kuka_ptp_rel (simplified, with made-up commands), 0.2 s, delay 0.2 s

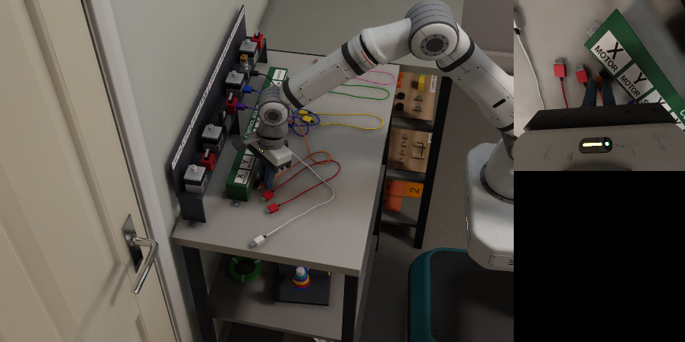R joints -9 35 91 8 47 -42, 663 117 20, 12 13 -99, 72 -70 0, 10. Torso joints 400. Base. Camera 438 1260 1314, 14 -66 -73, -99 -15 -6

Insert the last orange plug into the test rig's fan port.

PTP_REL {A1 0.08, A2 -2.80, A3 -1.94, A4 -2.05, A5 3.46, A6 13.09}
GRIP(0.0)
